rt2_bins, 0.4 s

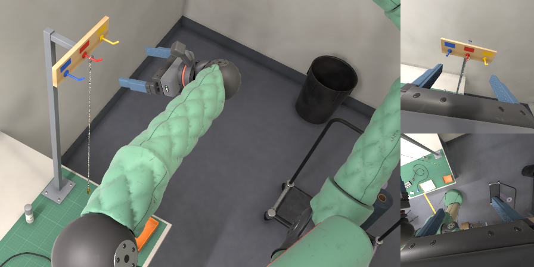R 534 -512 1680, 0 0 -100, 0 -100 0, 110. L 642 -212 1541, 92 8 -38, 9 -100 0, 110. Camera 244 490 2378, 17 -59 -79, -84 -50 19

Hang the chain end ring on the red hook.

0 126 128 128 128 128 128 0 127 128 129 128 128 128 0
